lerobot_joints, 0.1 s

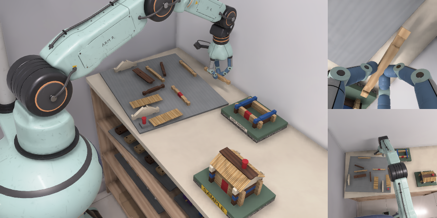R joints -8 59 55 -1 56 3, 674 96 89, 8 1 -100, 99 8 8, 7, tips 0 -16 147, 7 7 144, -5 7 144. Torso joints 306. Base. Camera -150 -731 828, 44 65 -63, 83 -56 0
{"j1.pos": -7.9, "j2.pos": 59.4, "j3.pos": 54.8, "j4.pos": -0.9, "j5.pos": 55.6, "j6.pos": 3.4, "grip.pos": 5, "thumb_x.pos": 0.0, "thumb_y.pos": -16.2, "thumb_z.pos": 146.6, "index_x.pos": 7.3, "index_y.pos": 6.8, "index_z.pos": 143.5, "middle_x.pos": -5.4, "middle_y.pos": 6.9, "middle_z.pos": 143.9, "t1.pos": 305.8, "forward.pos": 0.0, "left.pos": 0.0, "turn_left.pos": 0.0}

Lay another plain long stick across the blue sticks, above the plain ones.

{"j1.pos": -3.4, "j2.pos": 60.4, "j3.pos": 51.9, "j4.pos": -0.4, "j5.pos": 58.4, "j6.pos": 0.7, "grip.pos": 0, "thumb_x.pos": 0.0, "thumb_y.pos": -3.9, "thumb_z.pos": 141.0, "index_x.pos": 0.2, "index_y.pos": 0.4, "index_z.pos": 138.3, "middle_x.pos": 1.8, "middle_y.pos": -0.7, "middle_z.pos": 138.4, "t1.pos": 305.8, "forward.pos": 0.0, "left.pos": 0.0, "turn_left.pos": 0.0}
